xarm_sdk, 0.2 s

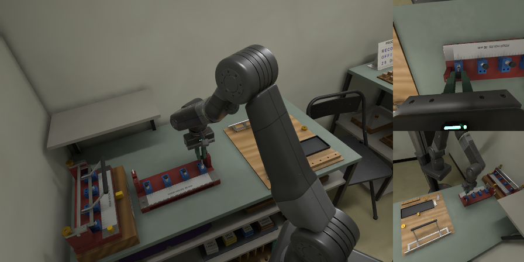R 542 -192 131, 0 0 -100, 59 81 0, 13. Base. Camera 107 386 851, 47 -62 -63, -84 -54 -10
arm.set_servo_cartesian([541.5, -192.4, 130.6, 179.9, 0.0, 144.1])
arm.set_gripper_position(103)
base.move(0.0, 0.0, 0.0)

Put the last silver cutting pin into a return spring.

arm.set_servo_cartesian([542.4, -191.5, 125.9, 179.8, 0.1, 144.1])
arm.set_gripper_position(2)
base.move(0.0, 0.1, 0.0)
